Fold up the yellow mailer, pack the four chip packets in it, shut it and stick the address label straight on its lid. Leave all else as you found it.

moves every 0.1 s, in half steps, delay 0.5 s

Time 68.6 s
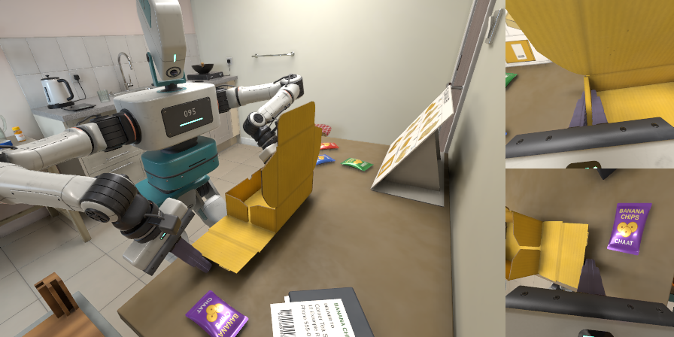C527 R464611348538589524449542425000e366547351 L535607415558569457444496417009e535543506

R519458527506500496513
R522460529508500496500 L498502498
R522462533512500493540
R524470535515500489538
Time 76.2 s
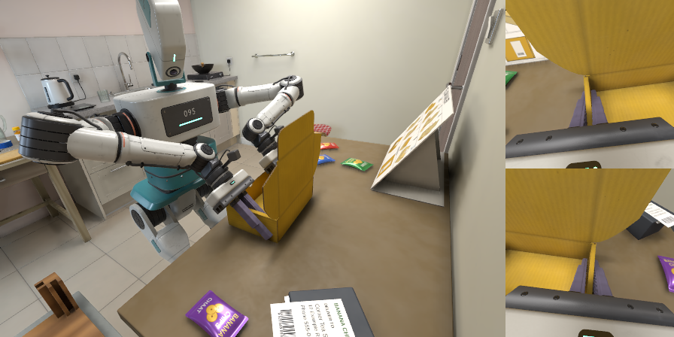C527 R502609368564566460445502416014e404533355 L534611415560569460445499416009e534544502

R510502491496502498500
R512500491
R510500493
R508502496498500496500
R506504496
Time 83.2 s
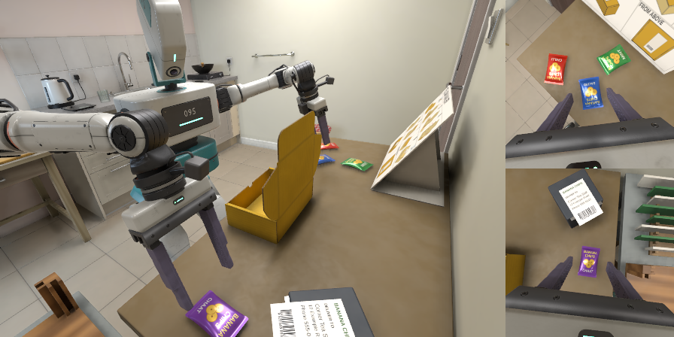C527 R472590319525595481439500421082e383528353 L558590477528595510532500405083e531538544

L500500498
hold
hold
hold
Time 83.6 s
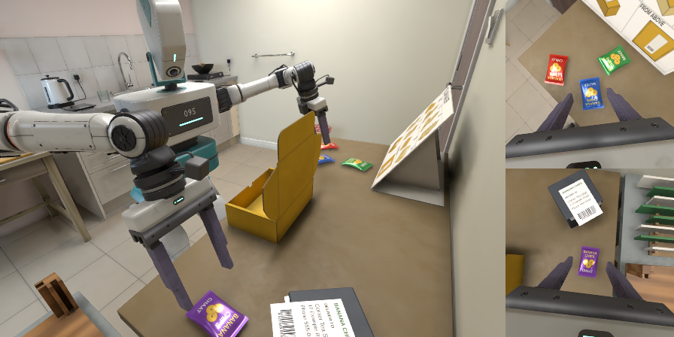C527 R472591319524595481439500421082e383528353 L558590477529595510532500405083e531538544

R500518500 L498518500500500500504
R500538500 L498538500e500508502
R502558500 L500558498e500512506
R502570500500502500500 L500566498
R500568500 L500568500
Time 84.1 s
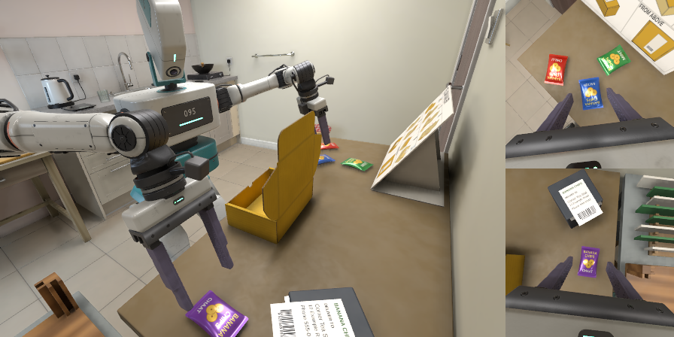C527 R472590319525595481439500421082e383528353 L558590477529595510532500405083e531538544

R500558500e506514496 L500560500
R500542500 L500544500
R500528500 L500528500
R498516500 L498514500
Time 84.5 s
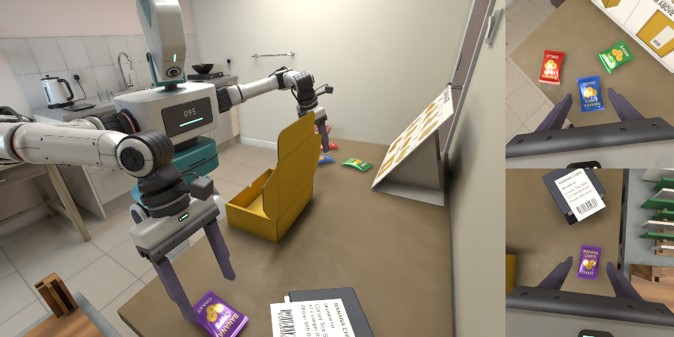C527 R472602319524595481438500421082e384532352 L558602477529595510532500405087e532541544

hold
R500500500 L500500500
R500500500500500500465 L500500500500500500464
hold
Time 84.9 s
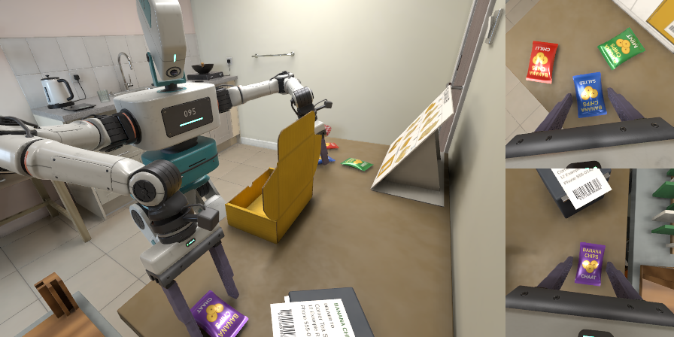C527 R473612319524595481438500422082e385534351 L558612477529595510532500405087e532545544

hold
hold
hold
hold
hold
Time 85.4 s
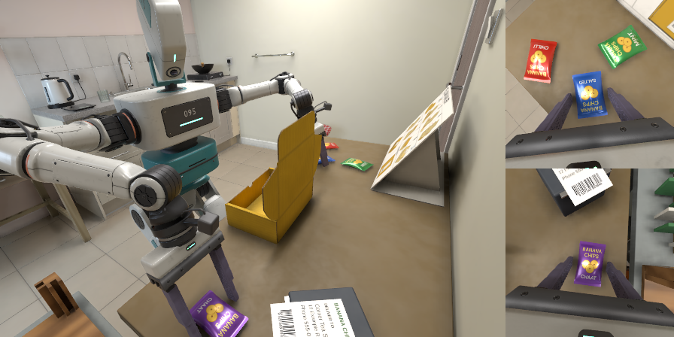C527 R472613319524595481438500422082e384535351 L558613477529595510532500405084e532545545

hold
hold
hold
R500498500 L502498500
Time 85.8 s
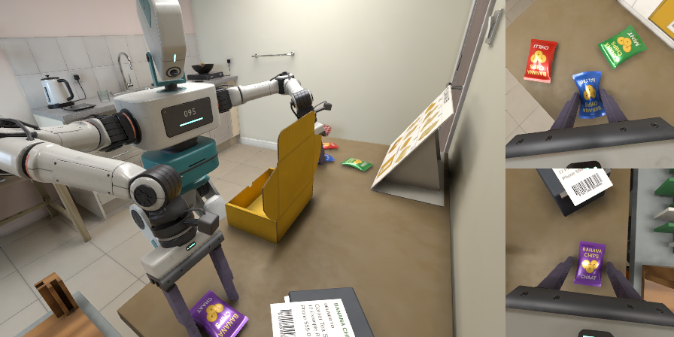C527 R472613319524595481438500422075e384535351 L558613477529595510532500405051e532545545

R500486500 L502486500
R502470500 L500472498500500500497
R500452500 L500452500500498500496
R500438500 L500436500500498500509
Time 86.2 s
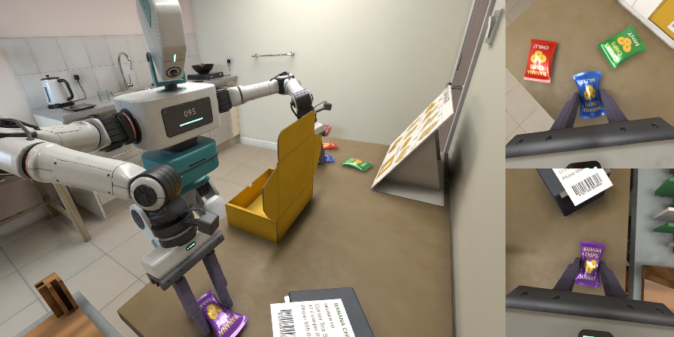C527 R472613319524595481438500422048e384535351 L558613477529595510532500405051e532545545

R500430500 L500432500500500500500
R500448500 L500448500
R500478498 L500476500
hold
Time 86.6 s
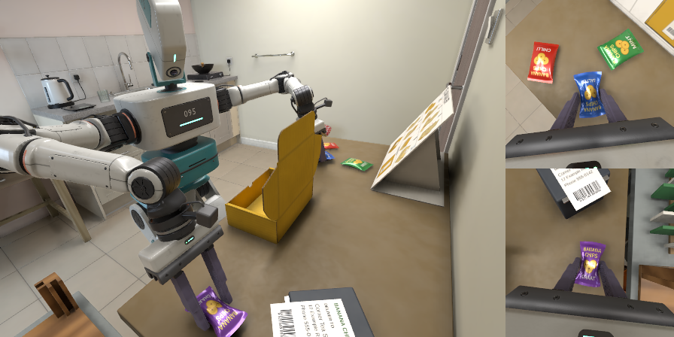C527 R472607319524595481438500421048e384533351 L558607476529595510533500406047e532543544

R502500500
hold
R500500500 L500500500
L500500500500500500496
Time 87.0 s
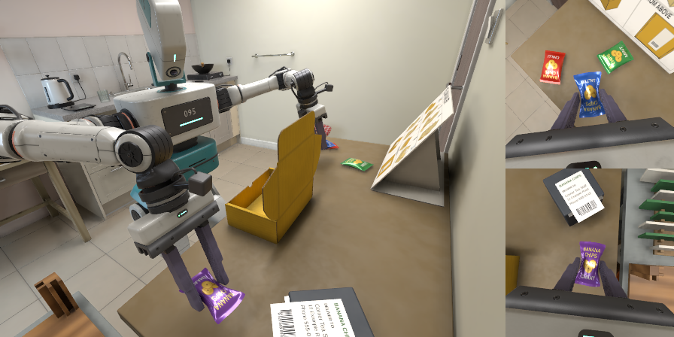C527 R472596319524595481438500422048e383530352 L558596476529595510533500406050e532540544

L500494500
R500496500 L500488500
R500494500 L496478494500502500500
R500492500 L491472488500506500500
R500492500 L476470465502518502497
R500492500 L457472436502530504500
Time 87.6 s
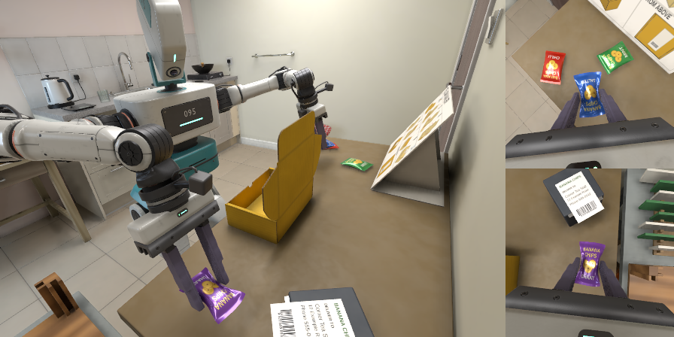C527 R472596319524595481438500422048e384530352 L558595476529595510533500406050e532540544

R500492500 L440474415502538502500
R500492500 L429476410502542502500
R500492500 L427476406502544504500e502472426
R500492500 L427480406500544504500e496472424
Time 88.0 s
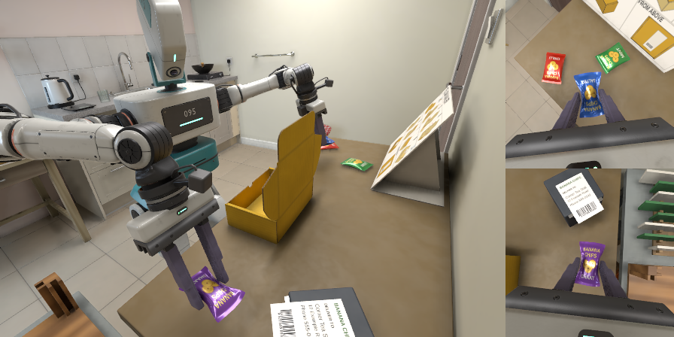C527 R472594319524595481438500422048e384529353 L555590473529595509526501404044e532538541

R500492498 L425486406498542502503e494480424
R500492500 L427492404498540500500e492488420
R498490506 L431500401496538500500e486488417
R499492512500502502500 L435508399496536500500
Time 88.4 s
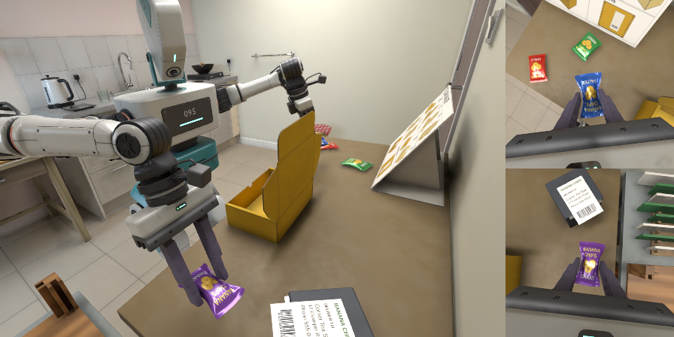C527 R472593319524595481438500422048e384528353 L542585456529596502499503400044e533532525

R499490518 L445522403496532498503
R499490524498502504500 L457538408494526498497
R499490528498502504500 L470562429494518498500
R500490530500502504500 L484584453496510498500
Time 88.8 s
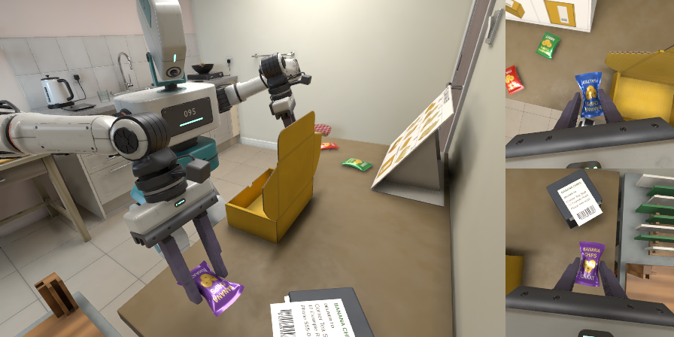C527 R472591320524595481438500421048e384528353 L524582431527596492464502407044e531528506

R500490530500502502500 L493592472
R500492530500502502500 L497586484498500500524
R500492530500502502500 L500564494
R502492532500502502500 L500538498
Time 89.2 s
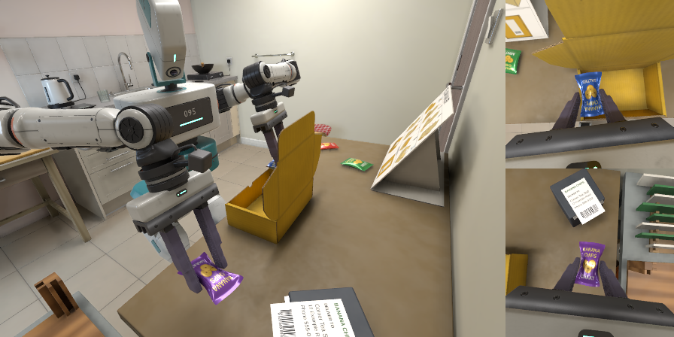C527 R472589324522595479437498422048e384526354 L514588413526595485447501415046e527532491

R502492532 L500518500
R504494530500500502500 L500506500
R504494530
R504494530500500502500 L502494500
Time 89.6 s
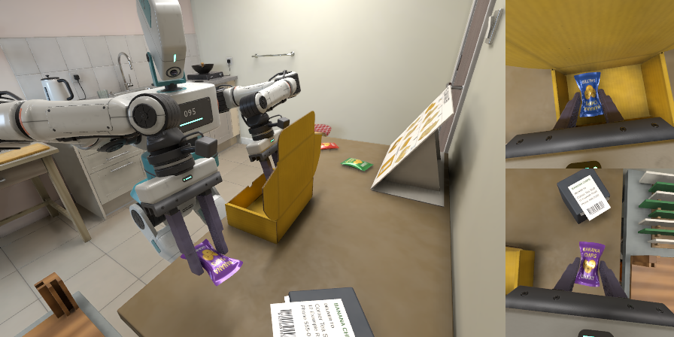C527 R472587330520596479436496424048e384524355 L513608407526595483445500416045e528541486

R504494530 L500470504
R504494530 L498442508
R506494530 L499420512
R506496532e510484507 L505410520500502500514
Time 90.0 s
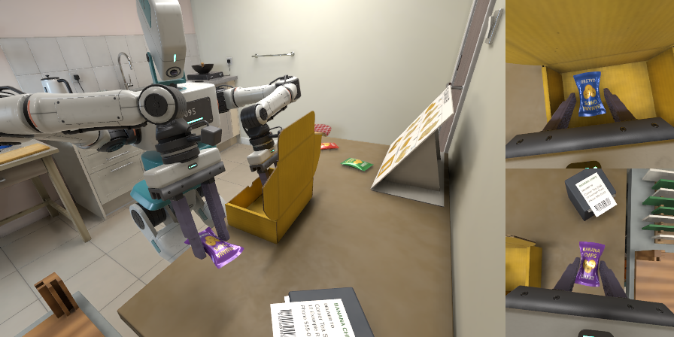C527 R473585337519596478435495424048e385522355 L513611407526595483445500416069e528542486

R508496538500498502500 L526426539500504498500
R512496547 L551454559500504498500
R524496567500498500500 L572476572500506498500
R537496590502494498500 L584486580500508498500
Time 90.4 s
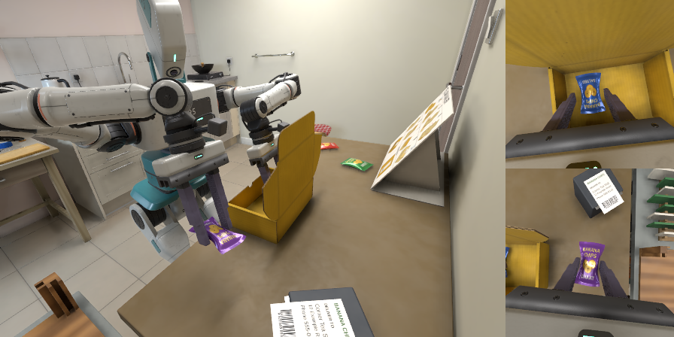C527 R473584344518596478435495424048e386520356 L512602408526595483445500416069e528537488

R549500602502492496500 L590492579500508498500e518512607
R559508603502490496500 L594494575500510498500e509514600
R567516595504490494500 L598496569500510498500e503518588
R570526584504490494500 L602498567500510498500e498520578
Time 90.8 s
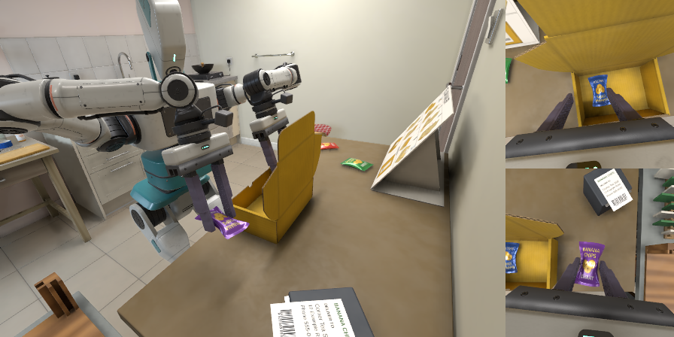C527 R476583354517596478436494424048e391516358 L520588419526595481443500418083e532533503

R559550563502492494500 L603500561502510498500e495518564
R542574542502494496500 L605502557502510500500
R525588523e540526506 L607506555502510500500
R517588513500500498521 L607508553502510500500
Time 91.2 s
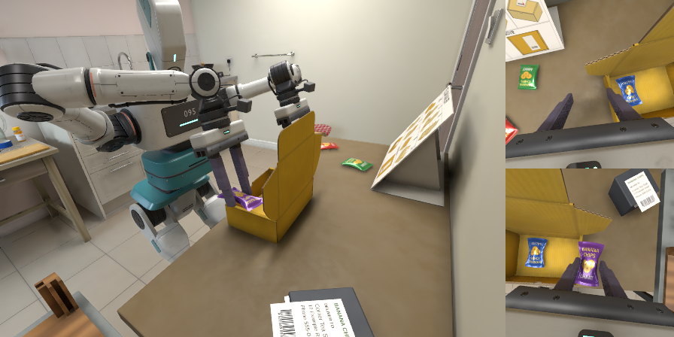C527 R490584378522596481441498419048e405513364 L544586438526594478436500423083e534536526

R508570508500500498500 L603512551502510502500
R502548502 L597514549502510502500
R502526500 L572512536
L543508522502504500500
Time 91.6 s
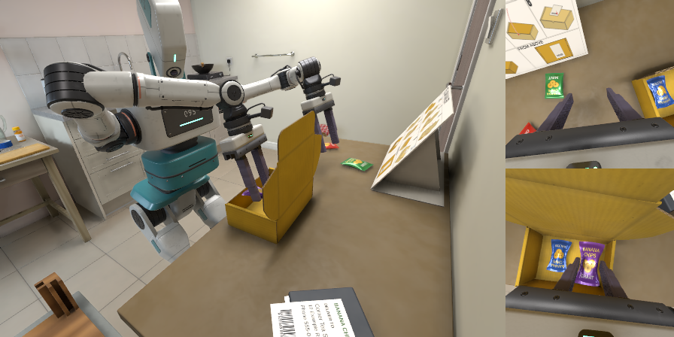C527 R499597388525595483445500417048e418517367 L564587449524594477431500428083e533540537

L518504509
R498498498
R496480498
R494454498
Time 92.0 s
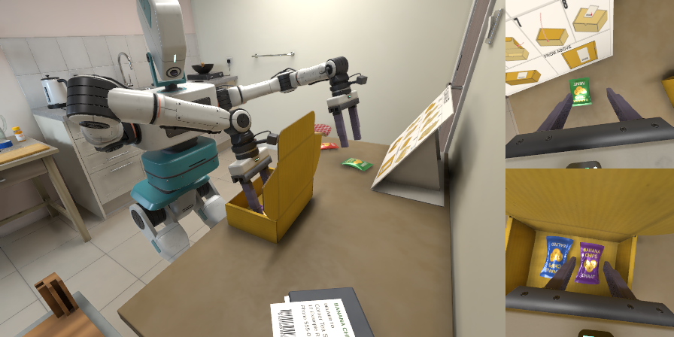C527 R501611390526595483445500417069e422522367 L586589461520595477426499433083e534543538

R492426498
R488408495
R474414471
R459434446
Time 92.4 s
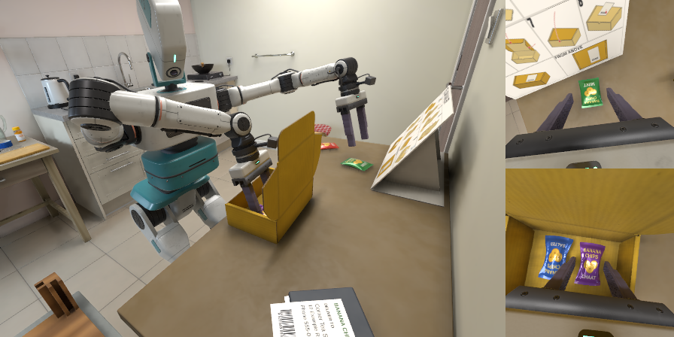C527 R501609390526595483445500417069e421521367 L590590463520595477425500434083e534543537

R446454425e422494472 L500500498
R439468409e414504468
R437472401e414514470
R437474401e419520476
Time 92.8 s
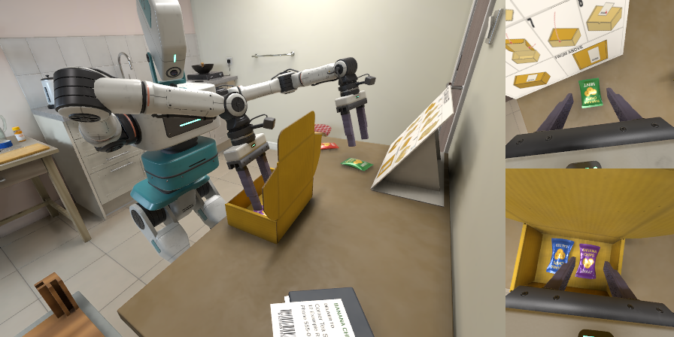C527 R498593388526595483445500416069e413515366 L590590463520595477425500434083e534543538

R446478419e435518483
R461484442
R478492467
hold
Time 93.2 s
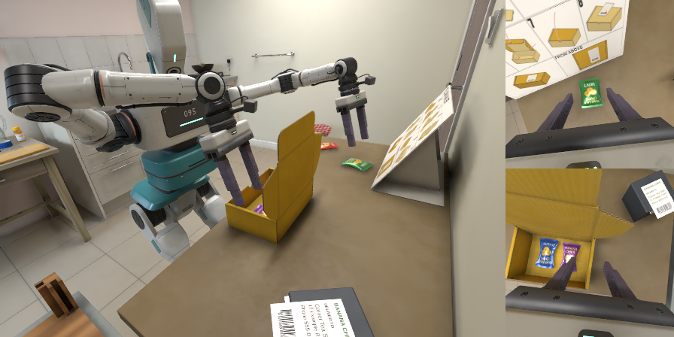C527 R486584370526595483445500416069e394516359 L590590463520595477425500434083e534543537

hold
hold
L502518500500500500504
L502538500
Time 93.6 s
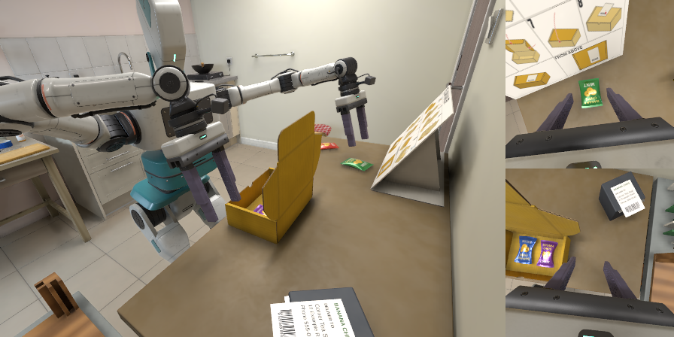C527 R475579354526595483445501416069e383519357 L590590462520595477425500434083e534543537

L502558500
L502568500
L502568500
L500560500
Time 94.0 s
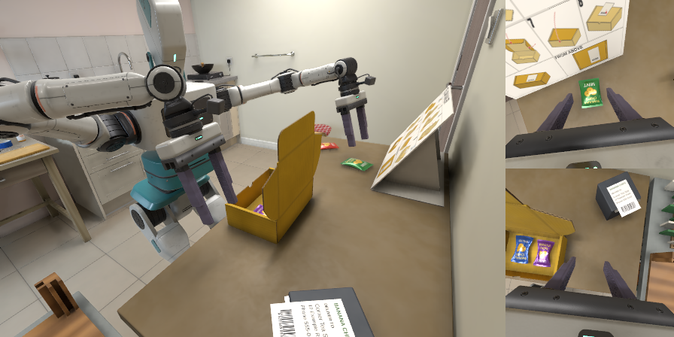C527 R475579354526595483445500417069e383519357 L590591462520595477425500434083e534544538

L500544500
L500530502
L500516502
L500504500
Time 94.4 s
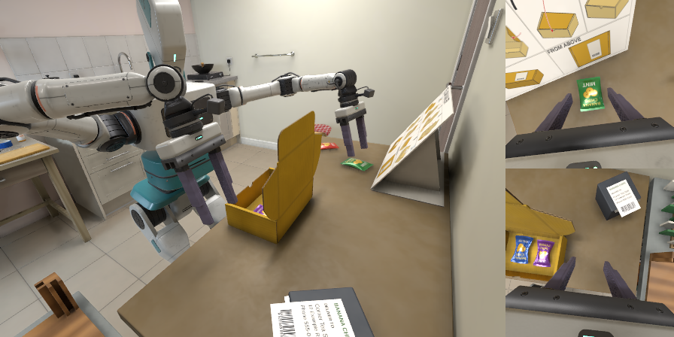C527 R475579354526595483445500417069e383519357 L591604462520595477425500434087e534549539

hold
L500498498500500500464
hold
L500500500
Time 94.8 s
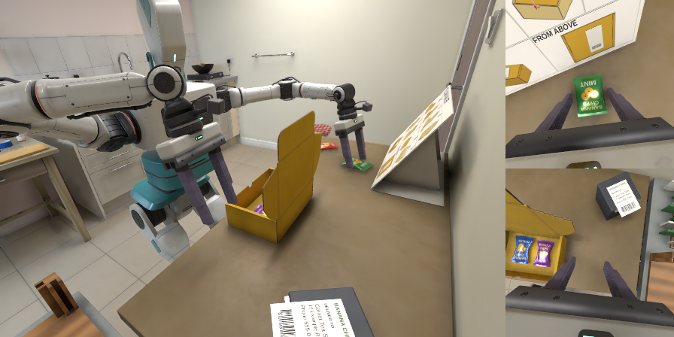C527 R475579354526595483445500417069e383519357 L591613463520595477425500434087e534551540

hold
hold
hold
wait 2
L500498500
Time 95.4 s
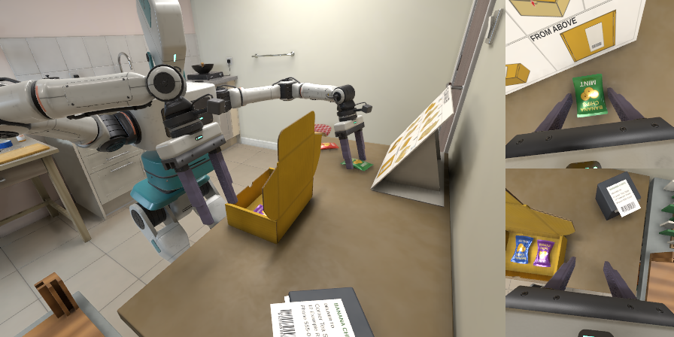C527 R475579354526595483445500417069e383519357 L591613463520595477425500434069e534551540

L500490500
L500480500
L500460500
L500442500e498472498
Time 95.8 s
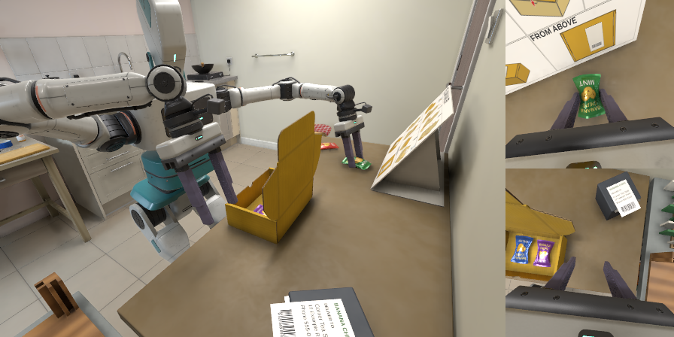C527 R475579354526595483445500417069e383519357 L591613463520595477425500434051e534551540

L500430500
L500426500
L498440500
L500458500
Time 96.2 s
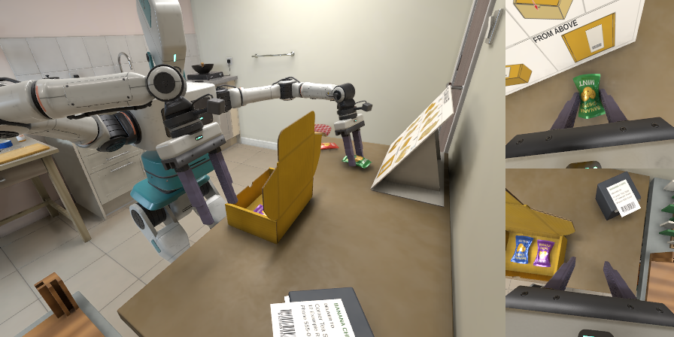C527 R475579354526595483445500417069e383519357 L591608463520595477425500434051e534550539

L500478500
hold
hold
hold
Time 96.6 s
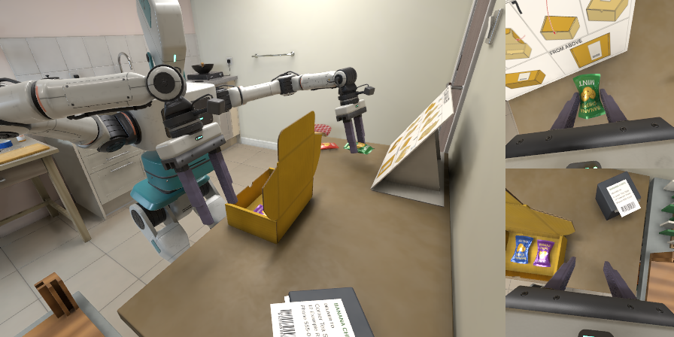C527 R475579354526595483445500417069e383519357 L591594463520595477425500434051e534544538

hold
hold
L502502502
hold
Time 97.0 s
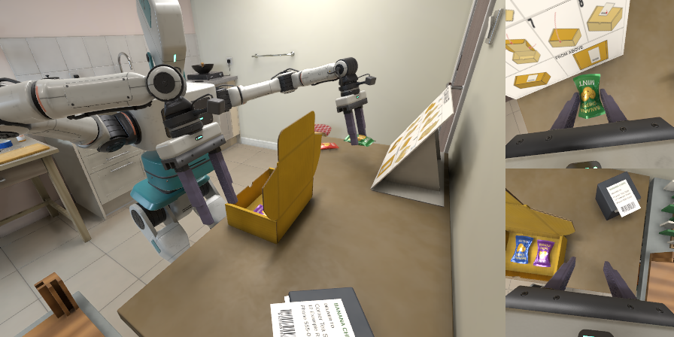C527 R475579354526595483445500417069e383519357 L590590463520595477425500434051e534543537

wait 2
L478488495504498500500
L451476489508494502500
L423464482510492503500
L403460477512492505500
L392460474512492505500
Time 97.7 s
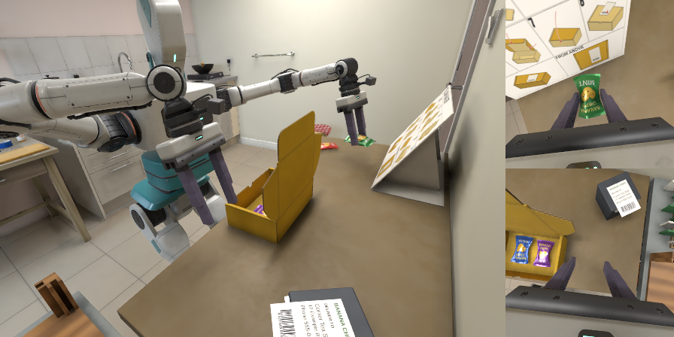C527 R475579354526595483445500417069e383519357 L590590463520595478425500434051e534543537

L388464470510490503500
L388472464508490502500
L390480456504490502500e498468458
L391490448502490502500
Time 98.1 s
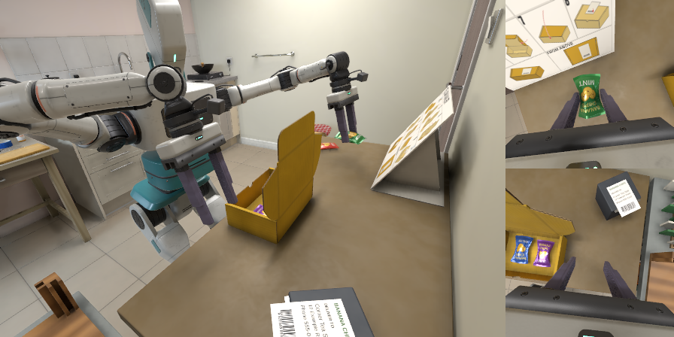C527 R475579354526595483445500417069e383519357 L575584459519597485428504430051e534539536

L397496441498492500500
L404506431496492498500
L412514422494490498500
L421522414492490498500
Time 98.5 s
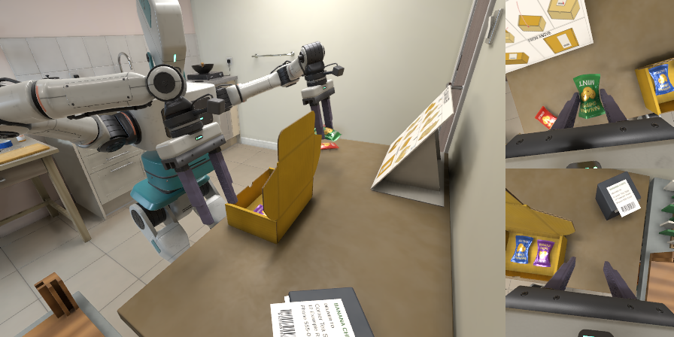C527 R475579354526595483445500417069e383519357 L547577450520598493435507424051e533532528

L431530407488492497500
L443538405488492497500e480500419
L453546410488494497500
L468564430492496498500
